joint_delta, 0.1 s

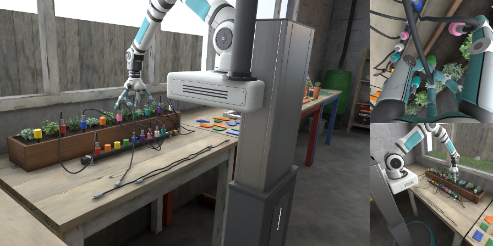R joints 9 49 90 1 41 12, 640 -86 170, 1 1 -100, 93 -36 0, 3, tips 0 -9 132, 103 -33 137, 6 8 132, -5 7 132, -101 -33 138. Torso joints 872. Base. Camera -383 826 455, 59 -77 -25, -78 -62 5

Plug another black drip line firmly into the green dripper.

R499509500495494503497t500511492i498500502m493490492r506491492l502501501 B500500500
